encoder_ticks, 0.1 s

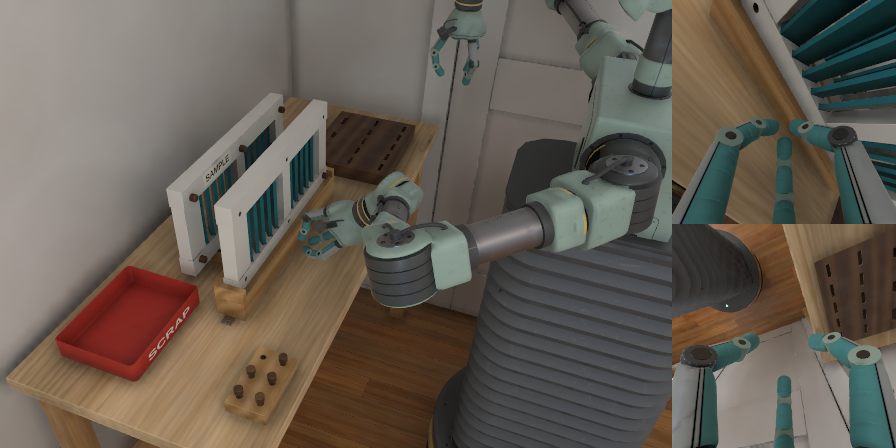R joints 121 55 -96 117 -108 123 -110, 394 -270 268, 0 0 -100, 64 -77 0, 62, tips 0 -39 147, 33 19 146, -34 20 147. L joints 83 46 -104 123 51 -88 -61, 570 202 56, 74 1 -67, 67 0 74, 15, tips 0 16 146, 13 -8 147, -14 -7 147. Torso joints 341. Base. Camera 181 1078 847, 28 -74 -61, -93 -37 2
3430,2678,955,3378,821,3452,800,62,0,-39,147,33,19,146,-34,20,147,2988,2570,865,3445,2627,1046,1348,15,0,16,146,13,-8,147,-14,-7,147,341,0,0,2048

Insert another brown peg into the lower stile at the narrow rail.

3430,2677,955,3377,820,3452,800,62,0,-39,147,33,20,146,-34,20,147,3087,2690,849,3359,2864,1209,1053,17,0,17,146,14,-8,147,-15,-8,147,341,0,0,2048
